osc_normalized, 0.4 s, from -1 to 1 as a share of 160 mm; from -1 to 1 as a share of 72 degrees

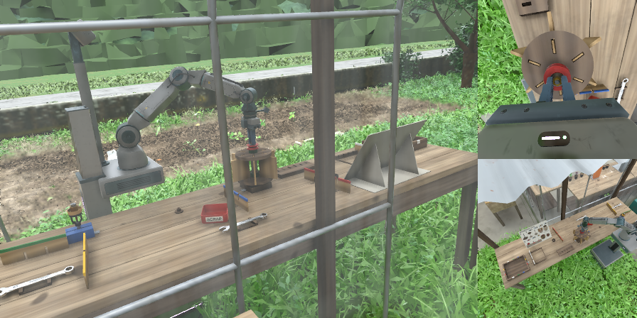R 568 -337 1041, 0 1 -100, -8 -100 -1, 16. Base. Camera -303 -1749 1464, 47 84 -29, 86 -51 -9

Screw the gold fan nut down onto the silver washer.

[0.005, 0.000, -0.001, -0.007, 0.000, -0.106, 1.00, 0.000, 0.000, 0.000]
